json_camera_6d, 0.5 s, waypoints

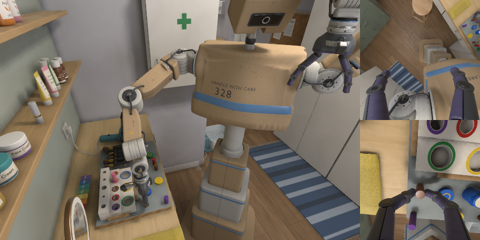R -157 362 874, 0 84 54, -34 -51 79, 15, tips 0 -16 145, 0 16 146. L 420 -107 594, 0 84 54, -93 -20 32, 126, tips 0 75 146, 0 -74 147. Base. Camera 1620, -1 -84 -54
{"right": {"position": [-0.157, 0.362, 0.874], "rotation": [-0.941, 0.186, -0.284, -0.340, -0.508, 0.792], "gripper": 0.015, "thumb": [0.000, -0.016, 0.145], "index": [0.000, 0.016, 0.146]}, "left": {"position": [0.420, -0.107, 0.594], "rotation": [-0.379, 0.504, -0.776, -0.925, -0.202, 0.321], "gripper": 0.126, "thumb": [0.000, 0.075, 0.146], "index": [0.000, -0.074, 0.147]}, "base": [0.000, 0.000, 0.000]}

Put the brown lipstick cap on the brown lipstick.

{"right": {"position": [-0.154, 0.308, 0.867], "rotation": [-0.963, 0.149, -0.224, -0.269, -0.520, 0.810], "gripper": 0.001, "thumb": [0.000, -0.006, 0.142], "index": [0.000, 0.001, 0.140]}, "left": {"position": [0.420, -0.107, 0.594], "rotation": [-0.379, 0.505, -0.775, -0.925, -0.202, 0.321], "gripper": 0.126, "thumb": [0.000, 0.075, 0.146], "index": [0.000, -0.074, 0.147]}, "base": [0.000, 0.000, 0.000]}
